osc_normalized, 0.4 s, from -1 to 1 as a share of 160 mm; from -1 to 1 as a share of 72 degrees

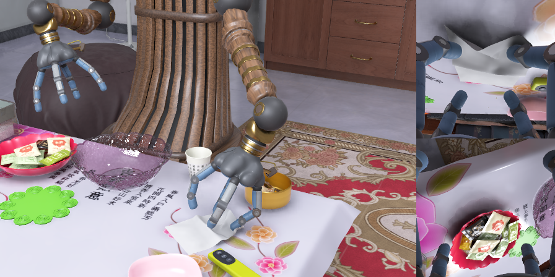R 486 -79 148, 8 40 -91, 82 49 28, 195, tips 0 -110 179, 109 0 179, 0 109 179, -109 0 179. L 737 583 38, 37 -31 -88, -22 89 -41, 92, tips 0 54 178, 58 0 179, 0 -58 179, -58 0 179. Camera 1801 1121 778, -81 -43 -41, -47 88 1

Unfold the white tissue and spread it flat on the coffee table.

[0.000, 0.000, 0.000, 0.000, 0.000, 0.000, -1.00, 0.000, 0.000, 0.000, 0.000, 0.000, 0.000, 0.000, 0.000, 0.000, 0.000, 0.000, 0.000, -0.028, 0.007, -0.033, 0.060, -0.041, -0.029, 0.17, 0.000, -0.026, -0.005, -0.032, 0.000, -0.003, 0.000, 0.029, -0.003, 0.032, 0.000, -0.003]
